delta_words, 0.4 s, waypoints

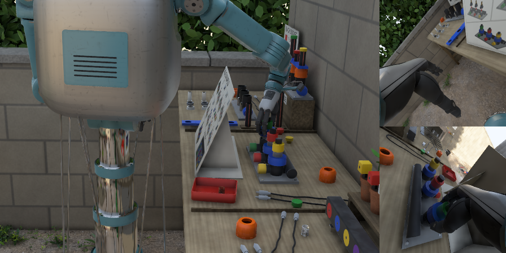R 290 572 1765, 0 100 0, -56 -1 -83, 51, tips 15 12 124, 21 78 125, 4 78 125. L -152 576 1810, 0 100 0, -13 0 -99, 96, tips 15 12 123, 21 -106 124, 4 -106 125. Base. Camera 670, 1 31 95, 100 -2 0

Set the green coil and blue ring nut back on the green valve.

R down 11 away 1 tipaway 0 close 15t502523496i499486497m501491497 L right 0
